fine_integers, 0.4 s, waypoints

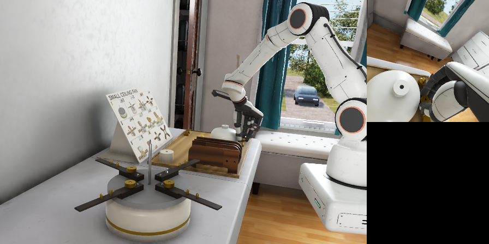R 332 -560 30, 0 2 -100, -64 -77 -1, 15, tips 21 46 177, 34 83 178, 9 83 177, -14 58 81, -31 58 73. Base. Camera 479 927 432, 9 -97 -23, -99 -10 5
33166,-56047,2969,-29399,10676,144,1496,2127,4647,17660,3427,8252,17756,920,8294,17736,-1431,5804,8098,-3082,5835,7313,0,0,0

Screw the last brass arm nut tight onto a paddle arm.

33170,-56093,7046,-29463,10680,96,36,2232,6268,17155,3227,7452,17556,801,7600,17439,-1509,6139,7890,-3027,5834,7261,8,18,3
